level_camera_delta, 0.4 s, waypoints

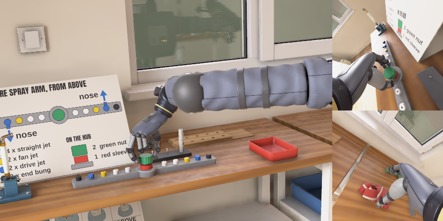R 660 262 1505, 0 100 0, -18 0 98, 96, tips 15 -12 123, 21 106 124, 4 106 125, -13 107 122, -28 104 102. L -86 460 1292, 0 100 0, 92 0 40, 44, tips 15 -17 125, 24 -76 125, 6 -76 125, -10 -40 66, -22 -39 59. Base. Camera 1314, -1 24 97, 100 6 0

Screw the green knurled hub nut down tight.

R500500500 L499501498500500500491t500495500i499505500m500504501r500500500l500500500 B500500500
